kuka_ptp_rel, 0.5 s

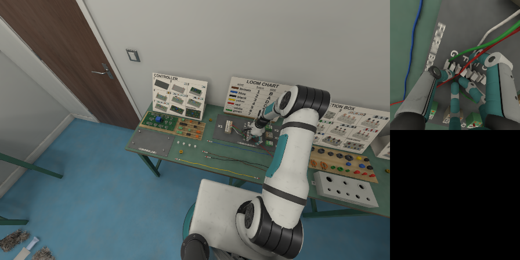R joints 6 58 91 0 32 23, 622 -61 873, 0 0 -100, 87 -50 0, 17, tips 0 -15 146, 53 -17 146, 9 13 147, -11 15 146, -53 -17 147. Torso joints 827. Base. Camera 11 204 1760, 53 14 -83, 25 -97 0

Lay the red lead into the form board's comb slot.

PTP_REL {A1 -0.03, A2 -2.46, A3 1.26, A4 0.00, A5 1.20, A6 0.03}
GRIP(20.4)
SET_thumb({thumb_x 0.0, thumb_y -7.6, thumb_z 2.6})
